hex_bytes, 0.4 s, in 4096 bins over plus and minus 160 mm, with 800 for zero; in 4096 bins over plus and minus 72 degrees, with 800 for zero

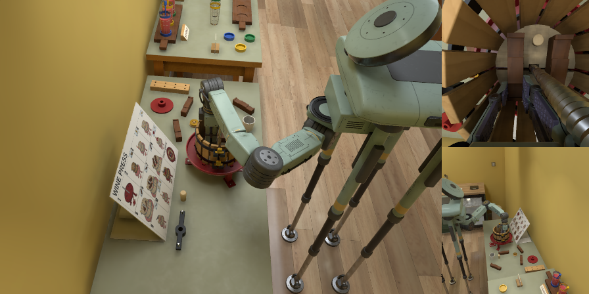R 29 1044 998, 3 100 6, -1 6 -100, 25. Base. Camera 1180, 5 74 67, 100 -6 0

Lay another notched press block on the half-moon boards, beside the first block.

7FC81280D800800800FFF800800800
